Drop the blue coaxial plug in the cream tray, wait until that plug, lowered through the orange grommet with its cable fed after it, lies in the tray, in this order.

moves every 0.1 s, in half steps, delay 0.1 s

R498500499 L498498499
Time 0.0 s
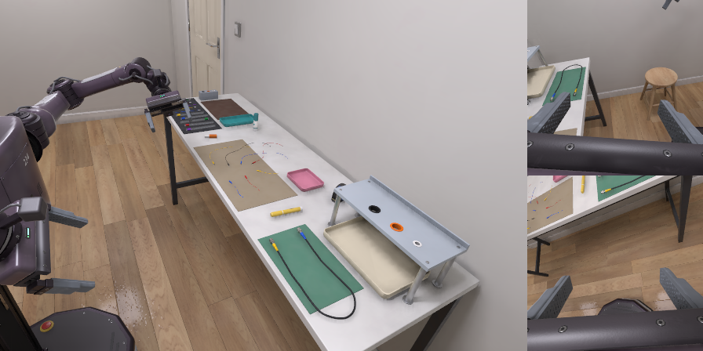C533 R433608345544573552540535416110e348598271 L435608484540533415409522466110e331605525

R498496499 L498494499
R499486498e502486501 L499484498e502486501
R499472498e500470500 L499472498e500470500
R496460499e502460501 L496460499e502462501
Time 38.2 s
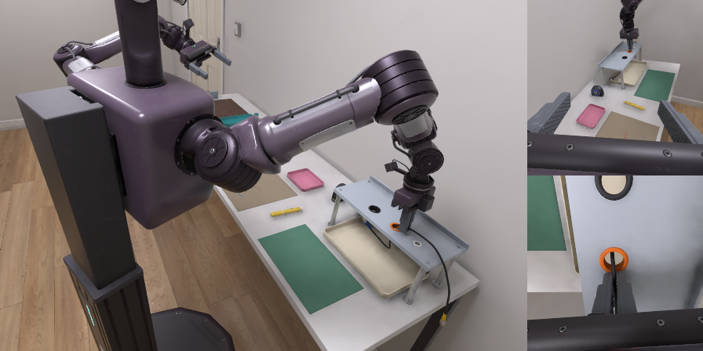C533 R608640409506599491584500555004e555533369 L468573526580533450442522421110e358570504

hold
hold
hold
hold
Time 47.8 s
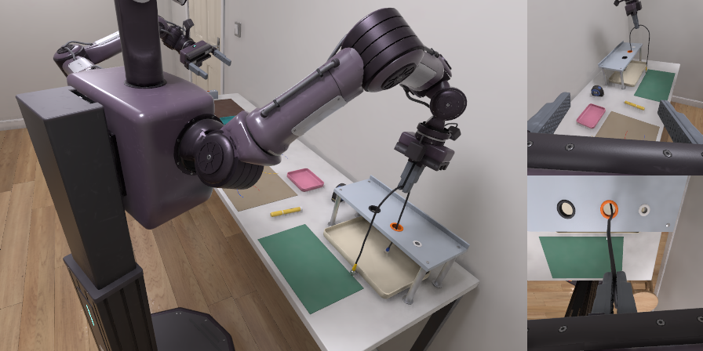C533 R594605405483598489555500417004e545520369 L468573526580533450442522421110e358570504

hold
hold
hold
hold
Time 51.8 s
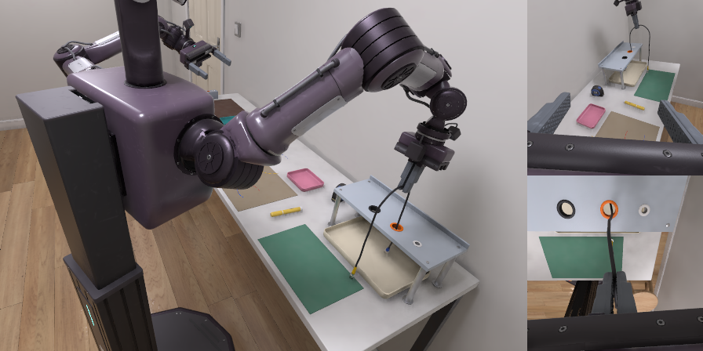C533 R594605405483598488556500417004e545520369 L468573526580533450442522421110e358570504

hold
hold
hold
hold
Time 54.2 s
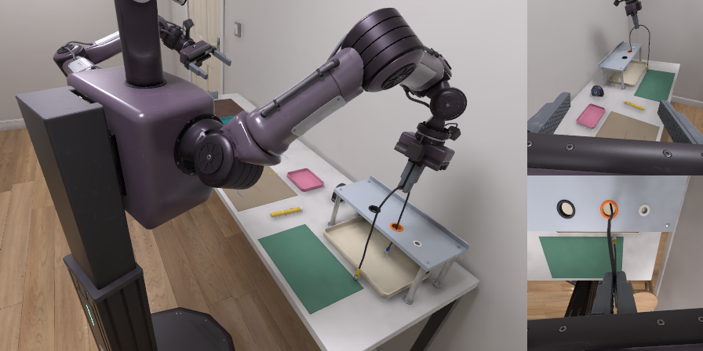C533 R594605405483598488556500417004e545520369 L468573526580533450442522421110e358570504

R498506499500502500500
R498514499500504500500
R499526502500506500500
R499538502500508500500
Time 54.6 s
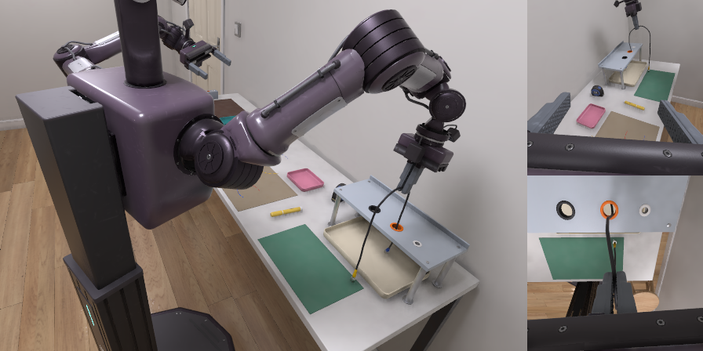C533 R594607406483598489554500416004e546522368 L468573526580533450442522421110e358570504

R499550502500510500500
R501554504502510501500
R503552505502510501500
R505552504500512500500
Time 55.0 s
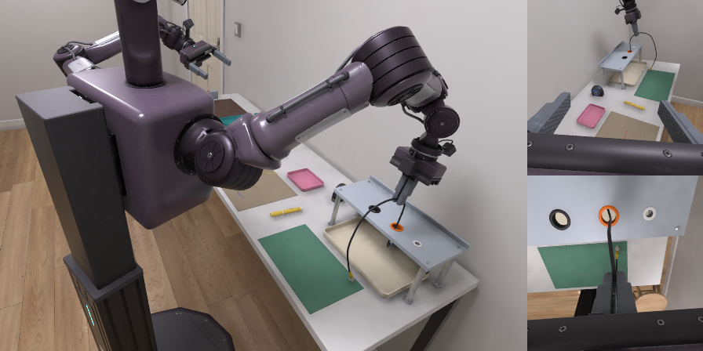C533 R595618407481598490547500412004e551528367 L468573526580533450442522421110e358570504

R508552507501512498500
R512550508501512498500
R516548509500512500500
R516544509500510500500
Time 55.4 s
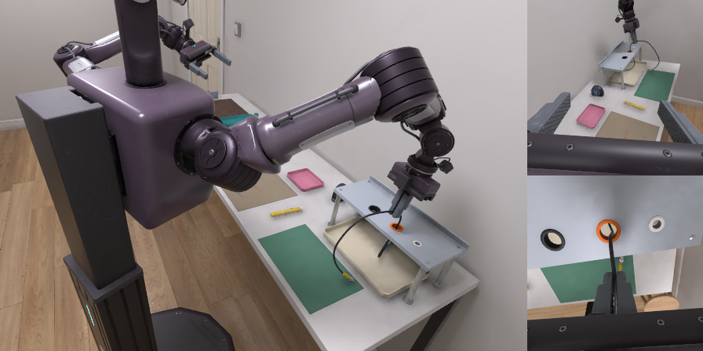C533 R597630409481598492539500408004e555534369 L468573526580533450442522421110e358570504

R515538507501508498500
R513532506502508499500
R509524505502506501500
R506516502500504500500
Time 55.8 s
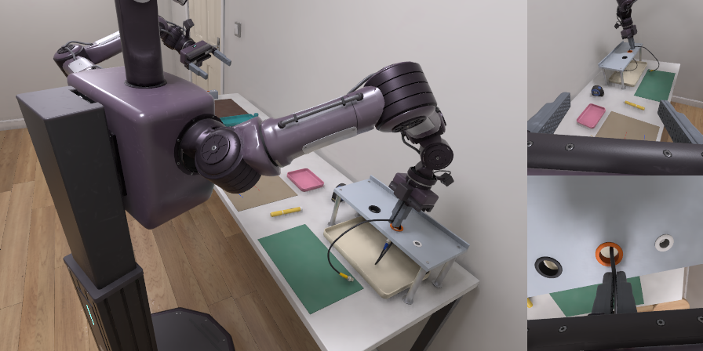C533 R601638411480598493533500406004e558539372 L468573526580533450442522421110e358570504

hold
hold
hold
hold
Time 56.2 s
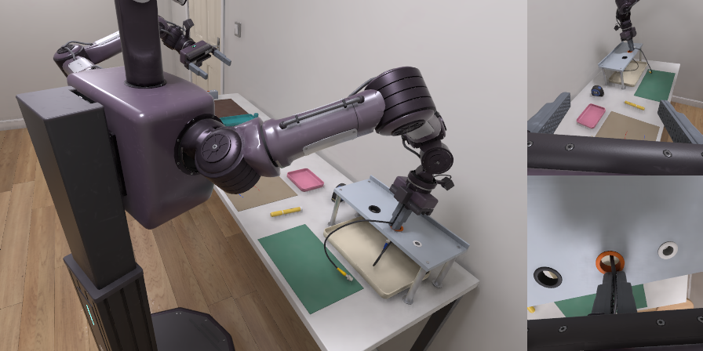C533 R601639411480598493532500405004e558540372 L468573526580533450442522421110e358570504

hold
hold
hold
R499500498500500500540
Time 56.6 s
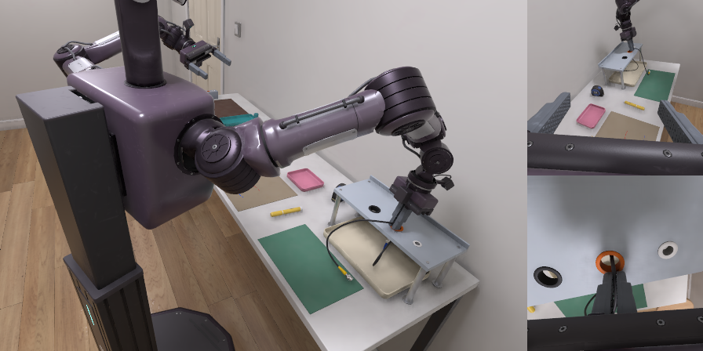C533 R601639411480598493532500405004e558540372 L468573526580533450442522421110e358570504

R499500498501500498540
R499498498501500498540
R499498498502500501540
R499500498500500500540
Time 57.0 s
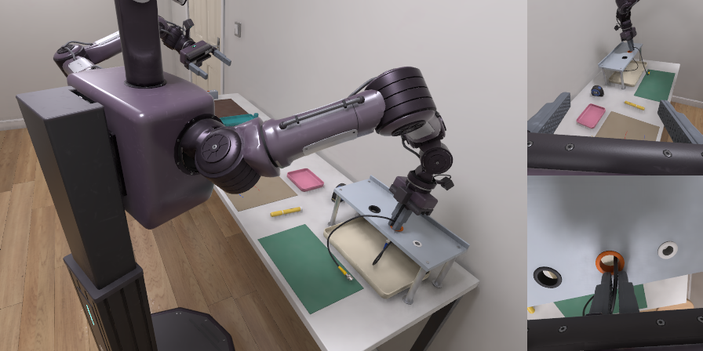C533 R601639411481598493532500405021e558540372 L468573526580533450442522421110e358570504

R499500498500500500540
R498498499500500500540
R498498499500500500540
R499498498500500500540
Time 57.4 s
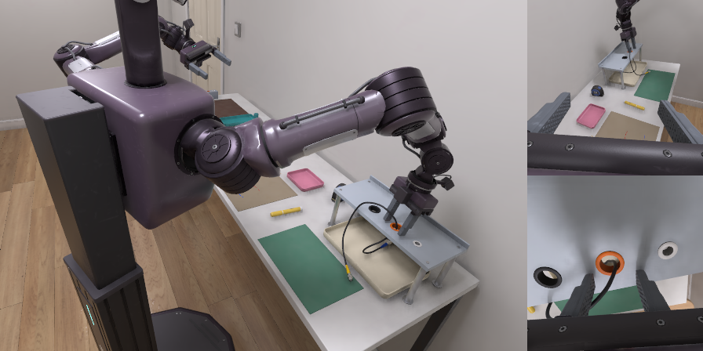C533 R601639411481598493532500405065e558540372 L468573526580533450442522421110e358570504

R499498498500500500532
hold
hold
R499494498
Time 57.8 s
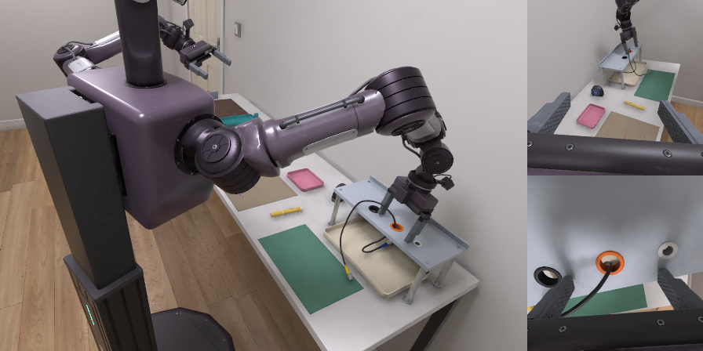C533 R601639411480598493532500405104e558540372 L468573526580533450442522421110e358570504

R499470498
R499442498
R495418496
R492402498
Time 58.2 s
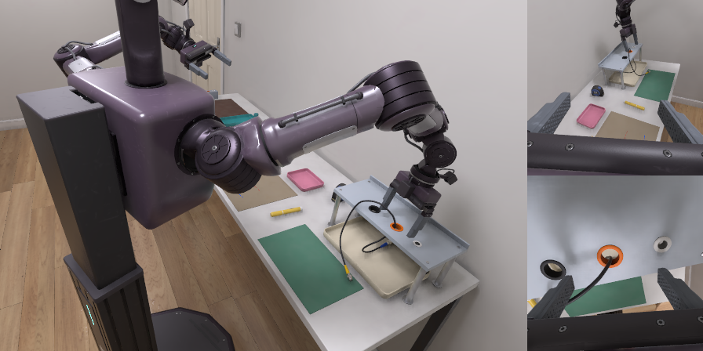C533 R601631411480598493532500405104e555534372 L468573526580533450442522421110e358570504

R489402495
R488412492e476466511
R492440493
R495468496
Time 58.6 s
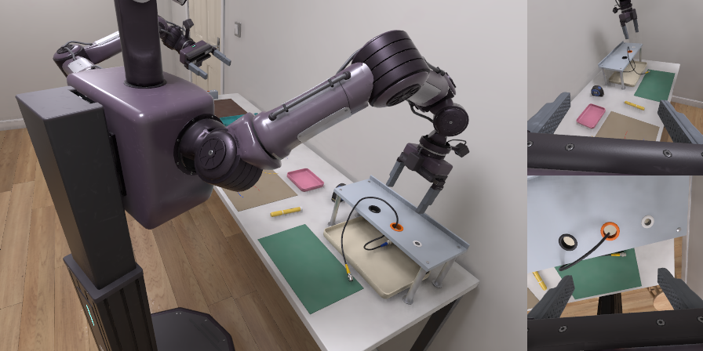C533 R599611410481598494532500405104e549526372 L468573526580533450442522421110e358570504

R497488497
hold
hold
hold
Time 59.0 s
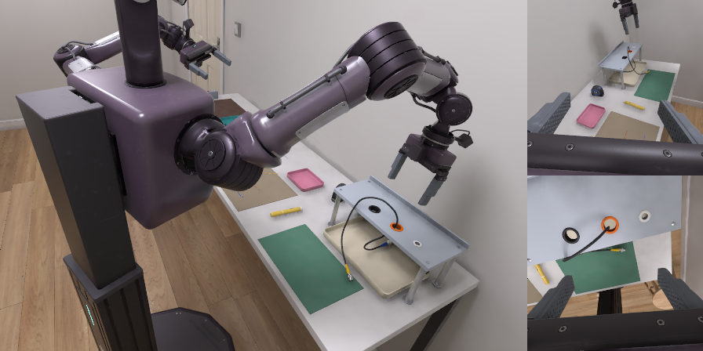C533 R599608410480598493532500405104e549525373 L468574527580533450442522421110e358570504

hold
hold
hold
hold
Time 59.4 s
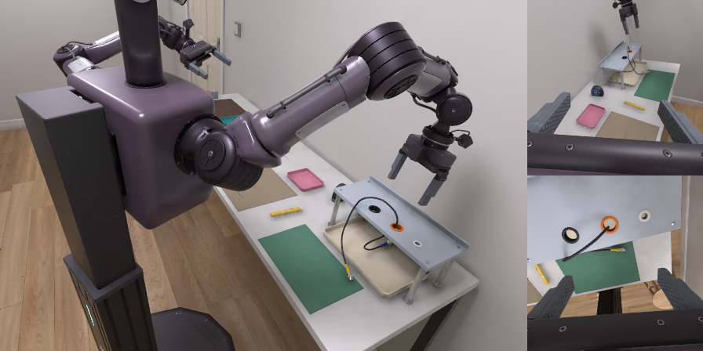C533 R599608410480598493532500405104e549525373 L468573526580533450442522421110e358570504

hold
hold
hold
hold
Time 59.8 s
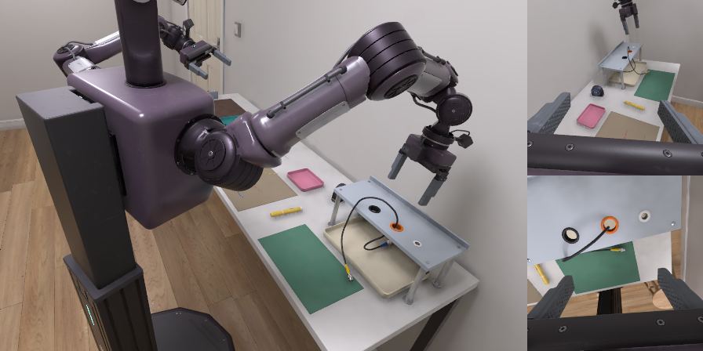C533 R599608410480598493532500405104e549525373 L468573526580533450442522421110e358570504

hold
hold
hold
hold
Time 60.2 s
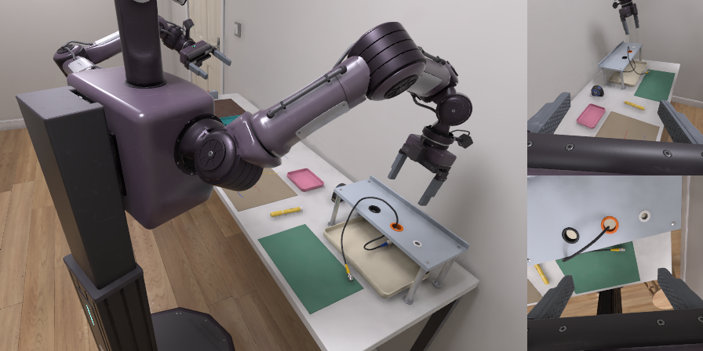C533 R599608410480598493532500405104e549525373 L468573526580533450442522421110e358570504

hold
hold
hold
hold
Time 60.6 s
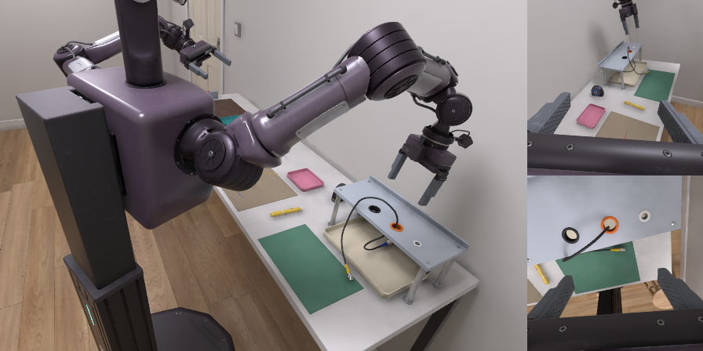C533 R599608410480598493532500405104e549525373 L468573526580533450442522421110e358570504

hold
hold
hold
hold
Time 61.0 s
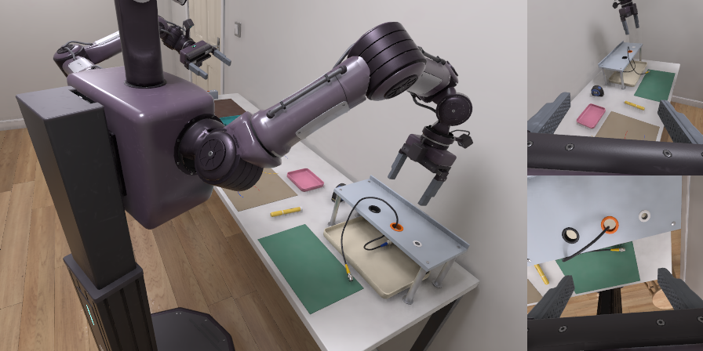C533 R599608410480598493532500405104e549525373 L468573526580533450442522421110e358570504

hold
hold
hold
hold
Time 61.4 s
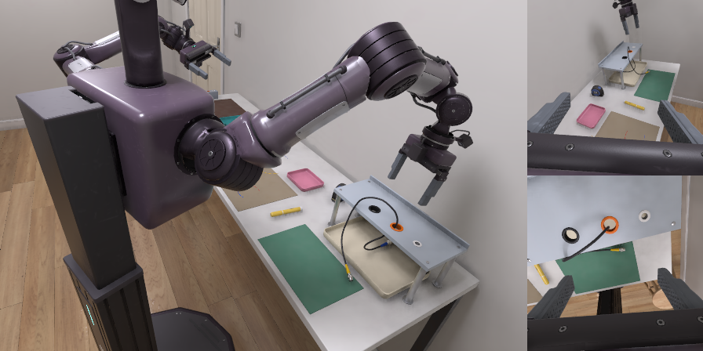C533 R599608410480598493532500405104e549525373 L468573526580533450442522421110e358570504

done
